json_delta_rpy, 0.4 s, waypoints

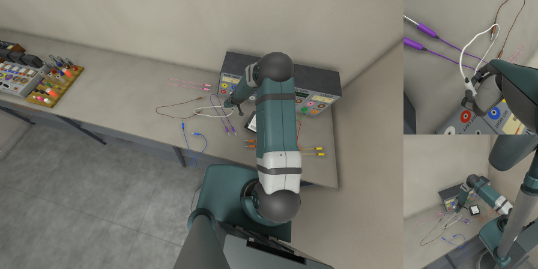R 616 133 946, 50 -48 -72, 6 85 -52, 3, tips 18 34 106, 19 58 107, 6 46 62. Base. Camera -2 189 1778, 40 11 -91, 26 -96 0

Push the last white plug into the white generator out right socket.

{"arm": {"position": {"x": 46.8, "y": -85.8, "z": -20.4}, "rotation": {"roll": -6.6, "pitch": 6.1, "yaw": 3.2}, "grip": 0.00, "thumb": {"thumb_x": 2.0, "thumb_y": 15.6, "thumb_z": -8.5}, "index": {"index_x": 2.1, "index_y": -14.5, "index_z": -9.5}, "middle": {"middle_x": 0.0, "middle_y": 0.0, "middle_z": -0.1}}}
